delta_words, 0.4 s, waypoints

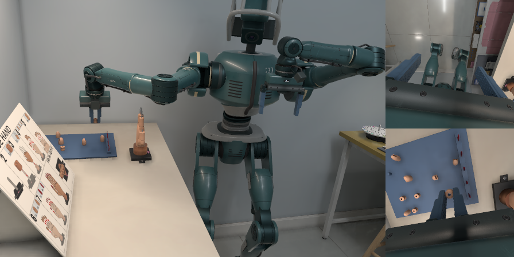R -355 449 1254, -9 95 29, 96 1 26, 15. L 310 306 1060, 0 100 0, -100 0 -6, 110. Base. Camera 586, 3 34 94, 100 -7 0

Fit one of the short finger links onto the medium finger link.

R right 141 up 80 away 7 tipaway 1 close 7 L right 0 tipaway 0 B500500500
